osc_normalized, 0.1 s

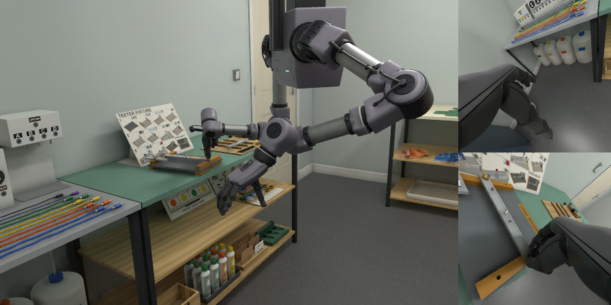R 336 -393 74, 0 0 -100, -8 -100 0, 18, tips 15 30 124, 22 62 125, 5 64 126, -12 43 55, -28 40 51. L 321 390 133, 0 0 -100, -100 0 0, 96, tips 15 12 123, 26 -105 124, 5 -106 125, -16 -106 122, -40 -102 103. Base. Camera 496 1330 541, -15 -96 -26, -99 16 -4

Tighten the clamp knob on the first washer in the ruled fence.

[0.001, -0.002, 0.001, -0.001, -0.002, 0.044, 0.60, 0.000, 0.000, 0.000, 0.000, 0.000, 0.000, 0.000, 0.000, 0.000, 0.000, 0.000, 0.000, 0.000, 0.000, 0.000, 0.000, 0.000, 0.000, 0.000, 0.000, 0.000, -1.00, 0.000, 0.000, 0.000, 0.000, 0.000, 0.000, 0.000, 0.000, 0.000, 0.000, 0.000, 0.000, 0.000, 0.000, 0.000, 0.000, 0.000, 0.000]
